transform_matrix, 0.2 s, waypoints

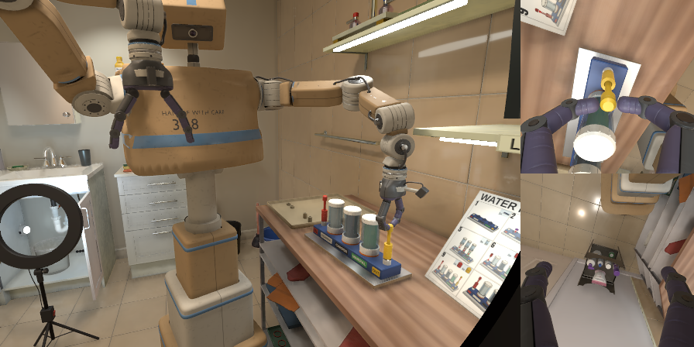R 293 -187 1235, 0 0 -100, 0 100 0, 126, tips 0 -74 146, 0 74 147. L 453 387 955, 0 0 -100, 14 -99 0, 18, tips 0 19 129, 0 -16 130. Base. Camera 896 -298 1286, -84 50 -22, 52 85 -2
right matrix: -1.000 0.001 -0.002 0.293 0.001 1.000 0.000 -0.187 0.002 0.000 -1.000 1.235; gripper: 0.126; thumb: 0.000 -0.074 0.146; index: 0.000 0.074 0.147
left matrix: 0.990 0.142 0.000 0.453 0.142 -0.990 0.000 0.387 0.000 0.000 -1.000 0.955; gripper: 0.018; thumb: 0.000 0.019 0.129; index: 0.000 -0.016 0.130
base: 0.000 0.000 0.000

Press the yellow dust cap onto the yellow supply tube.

right matrix: -1.000 0.001 -0.002 0.293 0.001 1.000 0.001 -0.187 0.002 0.001 -1.000 1.235
left matrix: 0.990 0.142 0.001 0.454 0.142 -0.990 0.000 0.387 0.001 0.000 -1.000 0.960; gripper: 0.020; index: 0.000 -0.018 0.130
